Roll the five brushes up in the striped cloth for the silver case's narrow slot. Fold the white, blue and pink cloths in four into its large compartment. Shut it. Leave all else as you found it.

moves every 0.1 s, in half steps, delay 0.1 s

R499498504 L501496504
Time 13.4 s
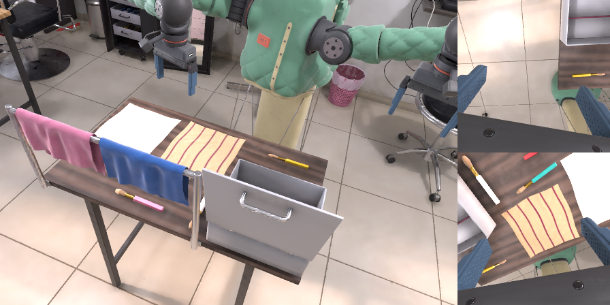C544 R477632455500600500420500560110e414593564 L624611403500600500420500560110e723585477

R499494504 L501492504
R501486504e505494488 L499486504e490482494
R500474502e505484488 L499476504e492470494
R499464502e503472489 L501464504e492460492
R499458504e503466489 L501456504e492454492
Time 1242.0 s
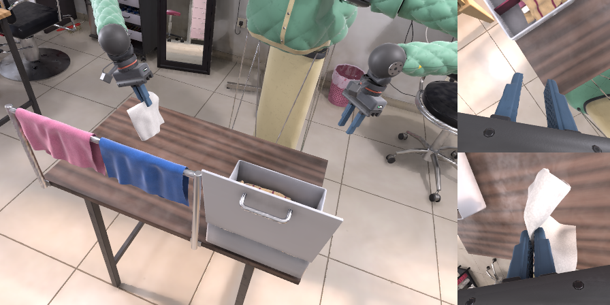C544 R454663469539591485415542532004e398611599 L603647438482598492460500591028e734586477

R546486461e515498438
R548488461
R546488461500500500500
R546490461
R546490463
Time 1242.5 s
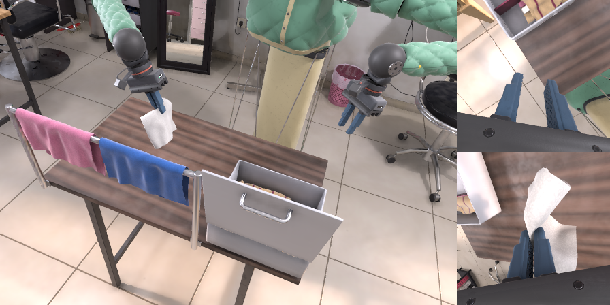C544 R465660459538591485415541532004e401611585 L603647438482598492460500591028e734586477

R546492463
R546490463e525498438
R546490461
R544490462
R546492461
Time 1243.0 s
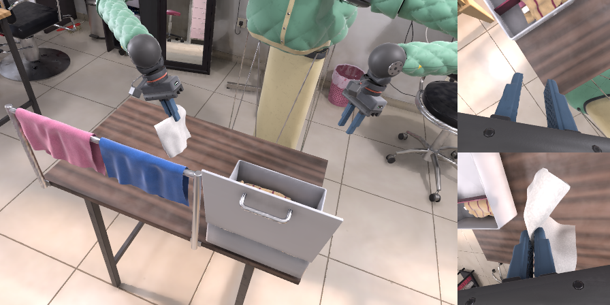C544 R478659449538591485415541532004e407611572 L602647438482598492460500591028e734586477

R545492459
R545492459
R543492460e536496437
R545492459
R543492460
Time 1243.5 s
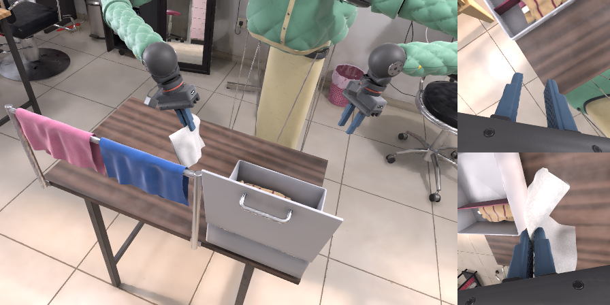C544 R491657436538591485415541532004e414611558 L602647438482598492460500591028e734586477

R544492462
R543492460
R544492462
R528494479
hold
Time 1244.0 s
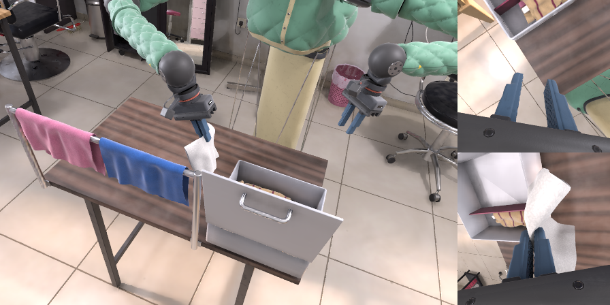C544 R503656425539591485415541532004e423611546 L602647438482598492460500591028e734586477

R499496504
R499496504500500500500
hold
hold
hold
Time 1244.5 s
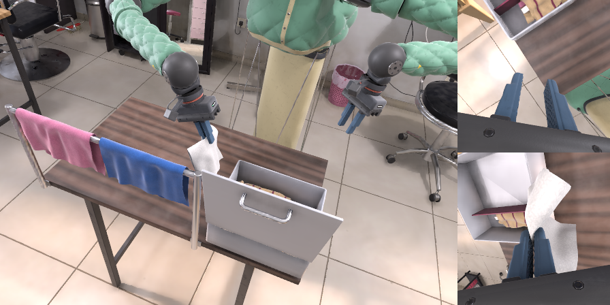C544 R504656424538591485415541532004e424611544 L602647438482598492460500591028e734586477

R519496487e523494469
R538494470
R548494461
R546494463
R545494468
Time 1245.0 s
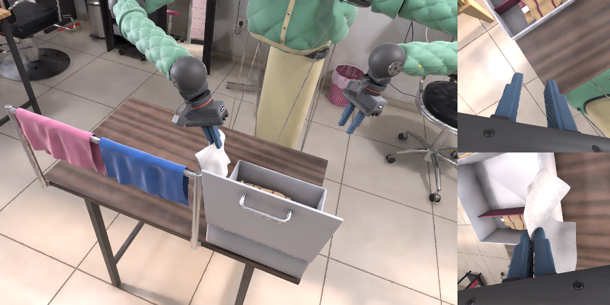C544 R511656418538591485415541532004e429610538 L603647438482598492460500591028e734586477

R543494468
R542494471
R544494472e548496455
R543496475e547496457
R541496475e547498459
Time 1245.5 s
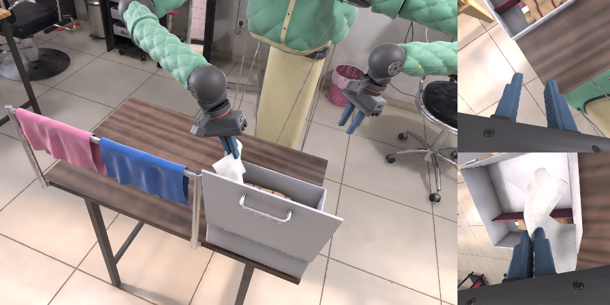C544 R523655409538591485415541532004e439609528 L602647438482598492460500591028e734586476

R540496477
R538498478
R536502480
R537502482500500498500
R535502483
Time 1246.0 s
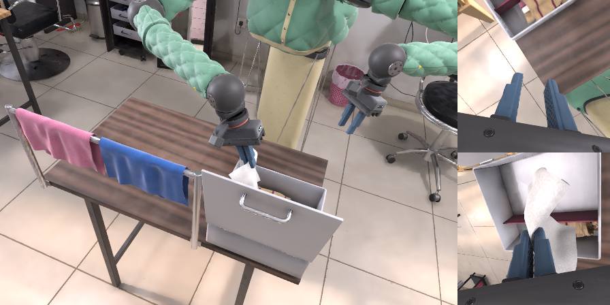C544 R532656403538591485415541532004e448609520 L603647438482598492460500591028e734586476

R533502483498500499500
R533504483
R531506486e543502473
R530504488
R526504489
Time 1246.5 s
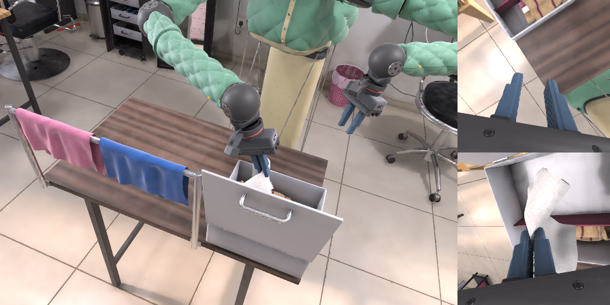C544 R542658397539591485415542532004e456610515 L603647438482598492460500591028e734586476

R526504489500500498500
R526504489
R522504490
R523504492
R521504493
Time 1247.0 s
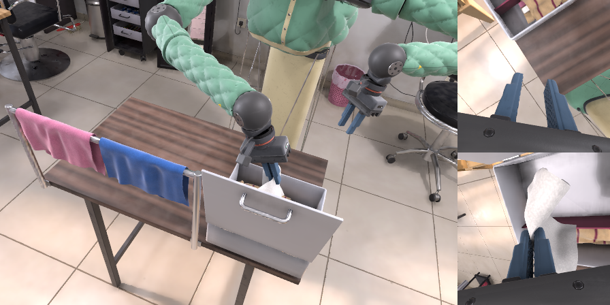C544 R549660393540590485416543532004e463611512 L602647438482598492460500591028e734586476

R519504493
R517502496498500499500
R516500496
R514500497
R514500497
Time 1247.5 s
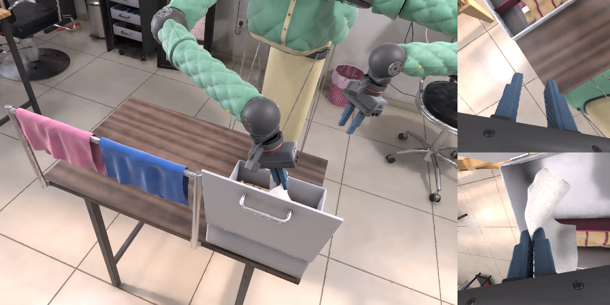C544 R554662391541590484416544532004e467612510 L603647438482598492460500591028e734586476

R512500497
R510500498e530500486
R506498500e524496488
hold
hold
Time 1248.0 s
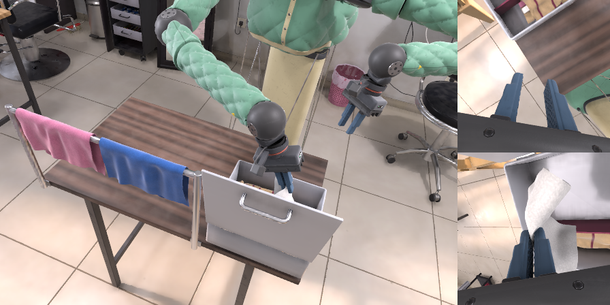C544 R557663389541590484416544531004e470612508 L603647438482598492460500591028e734586476

hold
hold
hold
R499496504
hold
